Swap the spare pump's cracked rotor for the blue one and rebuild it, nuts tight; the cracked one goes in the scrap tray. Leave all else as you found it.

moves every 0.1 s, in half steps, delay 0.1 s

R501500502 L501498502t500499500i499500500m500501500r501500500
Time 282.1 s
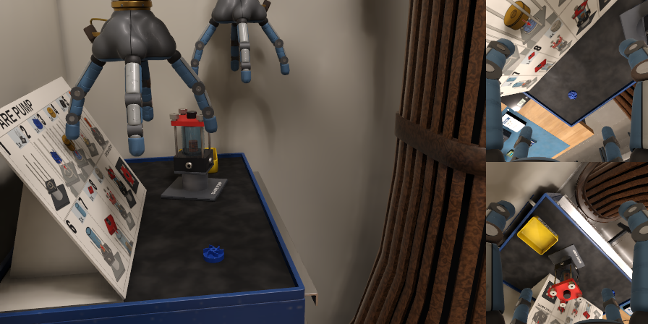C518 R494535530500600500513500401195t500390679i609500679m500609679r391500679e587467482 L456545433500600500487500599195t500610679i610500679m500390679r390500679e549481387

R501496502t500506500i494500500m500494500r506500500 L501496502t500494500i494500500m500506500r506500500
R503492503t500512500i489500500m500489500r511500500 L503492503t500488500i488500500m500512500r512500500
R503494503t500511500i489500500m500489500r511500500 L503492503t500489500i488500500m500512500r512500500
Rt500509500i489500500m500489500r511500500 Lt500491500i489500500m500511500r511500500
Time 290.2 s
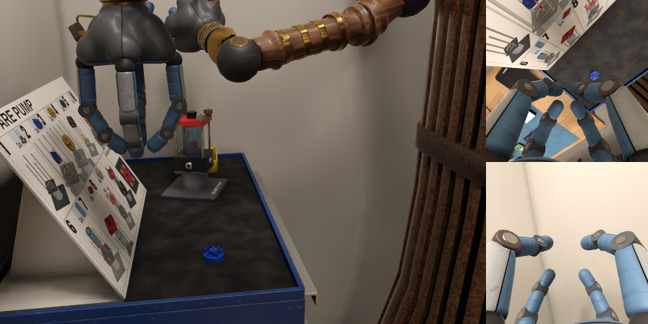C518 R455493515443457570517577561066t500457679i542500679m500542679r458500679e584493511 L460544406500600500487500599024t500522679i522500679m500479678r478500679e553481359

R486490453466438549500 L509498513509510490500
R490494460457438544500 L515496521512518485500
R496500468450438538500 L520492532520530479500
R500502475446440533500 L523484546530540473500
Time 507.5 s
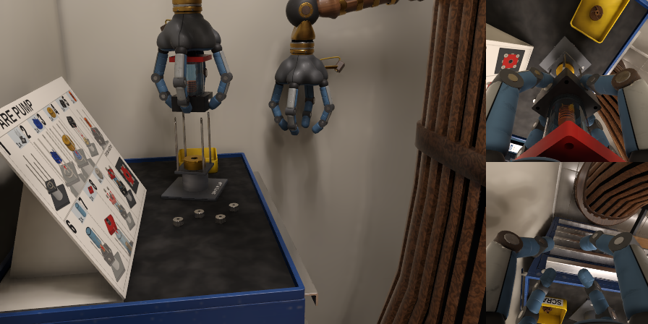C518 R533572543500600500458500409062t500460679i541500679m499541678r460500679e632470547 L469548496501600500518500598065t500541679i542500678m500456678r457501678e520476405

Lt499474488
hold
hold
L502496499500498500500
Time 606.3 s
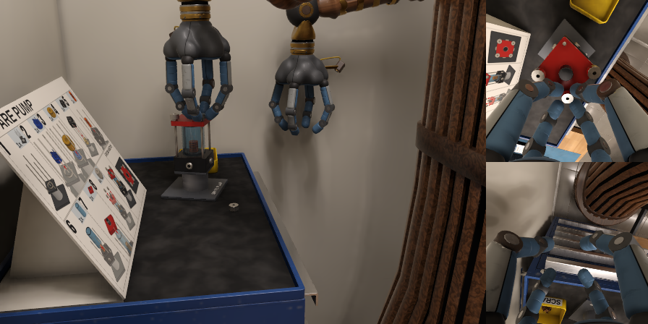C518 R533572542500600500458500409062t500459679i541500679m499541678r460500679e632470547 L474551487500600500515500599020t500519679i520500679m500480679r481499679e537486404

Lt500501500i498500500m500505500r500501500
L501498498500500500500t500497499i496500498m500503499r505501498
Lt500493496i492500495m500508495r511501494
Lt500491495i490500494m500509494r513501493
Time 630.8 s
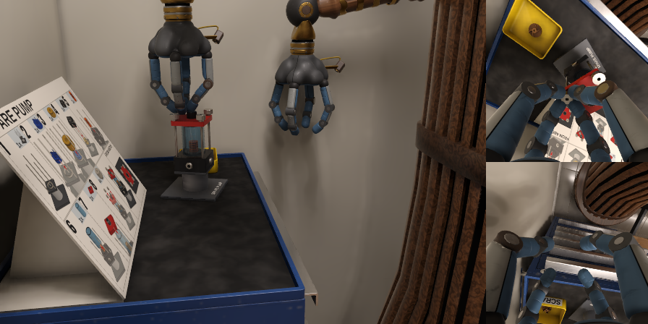C518 R533572542500600500458500409062t500460679i541500679m499541678r460500679e632470547 L463551504499600500599501487013t500516678i516500678m500484678r484501678e513471413

L502500499500608500500e462468488
L502500499500606500500
L502500499501606498500
L502500499501606498500e464466495
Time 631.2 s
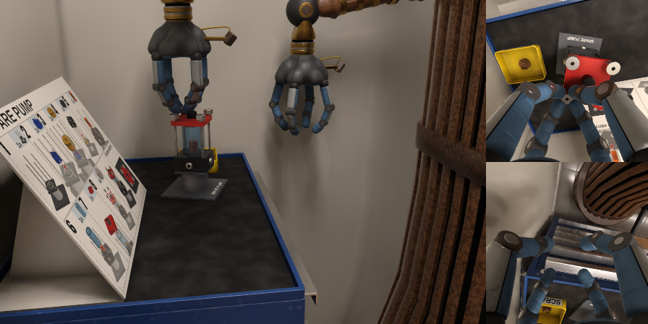C518 R533572542500600500458500409062t500460679i541500679m499541678r460500679e632470547 L463551504499600500559500419013t500516678i516500678m500484678r484501678e505464410

L502500499500604500500
L502500499500604500500
L502500499501604498500e467464499
L502500499501602498500
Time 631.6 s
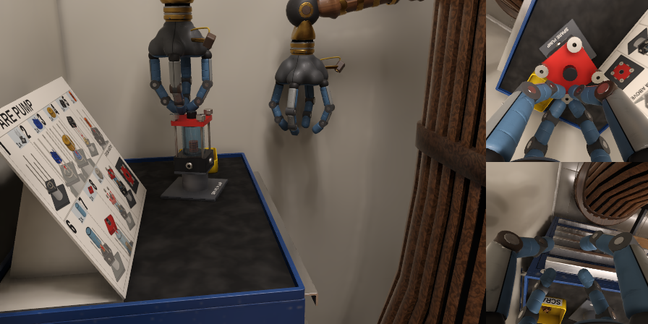C518 R533572542500600500458500409062t500460679i541500679m499541678r460500679e632470547 L463551504499600500483500401013t500516678i516500678m500484678r484501678e499458408

L502500499500602500500
L502500499500602500500e474464505
L502500499500602500500
L502500499500602500500
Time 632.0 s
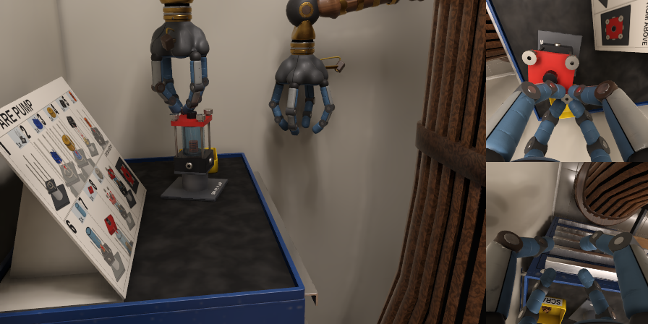C518 R533572542500600500458500409062t500460679i541500679m499541678r460500679e632470547 L463551504500600500419500441013t500516678i517500678m500484678r484500678e492450408

L502500499500602500500e477466508
L502500499500600500500
L502500499501598498500t500493497i490501496m500510495r510500495
L502500499501598498500t500498499i497500499m500504499r504500499e481468509
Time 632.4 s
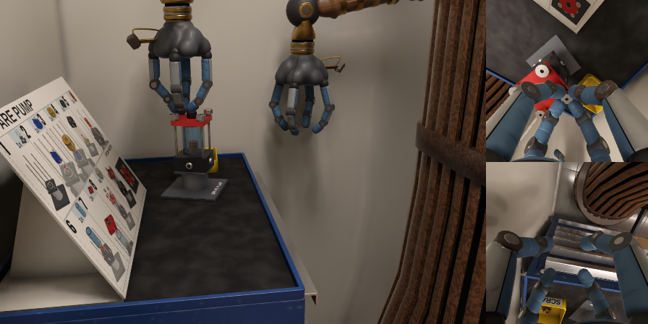C518 R533572542500600500458500409062t500460679i541500679m499541678r460500679e632470547 L463551504500600500401500514013t500516678i517500678m500484678r484500678e487443410

L502500499500596500500t500500499i499500500m500501500r501500500
L502496499500546500500t500501500i501500500m500499500r499500500
L502490499502466501500t500502500i502501499m501499499r499500499
L502488499502416501500t500502500i502501499m501498499r498500499
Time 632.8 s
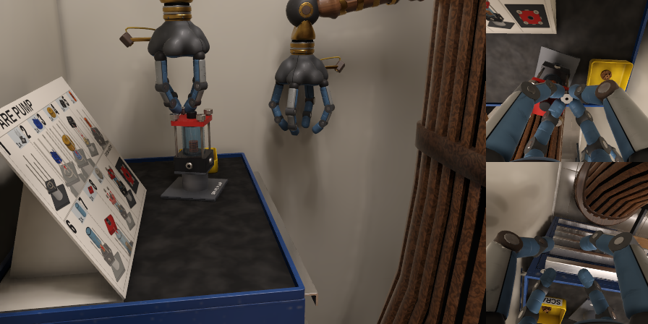C518 R533572542500600500458500409062t500460679i541500679m499541678r460500679e632470547 L463550504500600500417500556016t500518678i518499679m500482679r482501679e484437411

L503488497500402500500t500504500i504500499m500497499r496500499e512522493
L503490497500402500500e513522497
L502494499500400500500m500497500e518528496
L504498499500398500500t500502500i502500501r498500501
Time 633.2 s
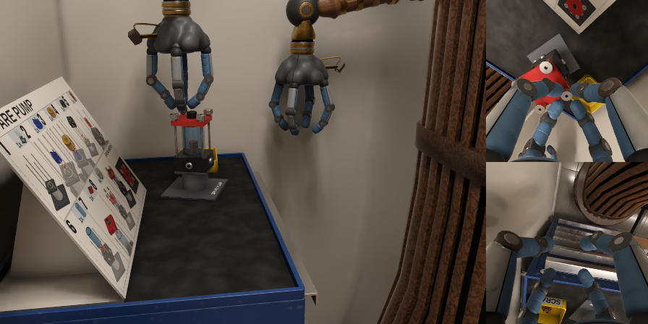C518 R533572542500600500458500409062t500460679i541500679m499541678r460500679e632470547 L463548504500600500401500486023t500522678i522500678m500479678r479501678e487442408

L502500499500398500500m500498500r498499501
L502500499500398500500e522530502
L502500499499398502500m500499501
L502498499499400502500
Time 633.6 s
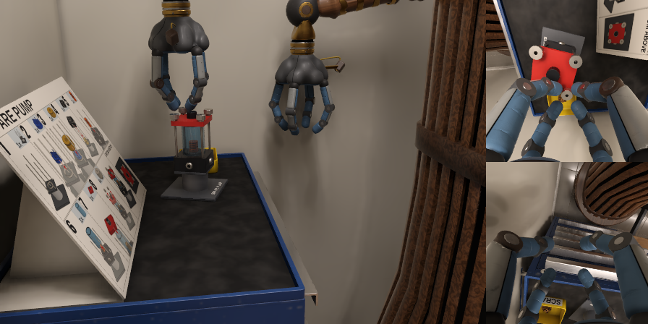C518 R533572542500600500458500409062t500460679i541500679m499541678r460500679e632470547 L463548504500600500440500420026t500523678i523500679m500477678r477500678e492450407

L505498497500400500500
L503498497500398500500e528532505
L502500499500398500500
L502500499500398500500
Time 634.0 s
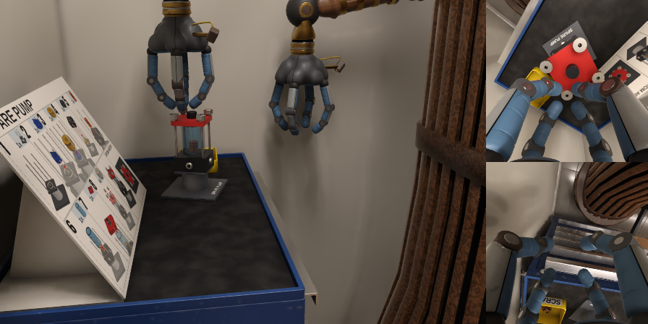C518 R533572542500600500458500409062t500460679i541500679m499541678r460500679e632470547 L463548504500600500513500401027t500523678i523500679m500476679r477500678e498457408

L504500499499396502500e530530510
L502498499499394502500
L502498499500394500500
L503500497500394500500e531528515
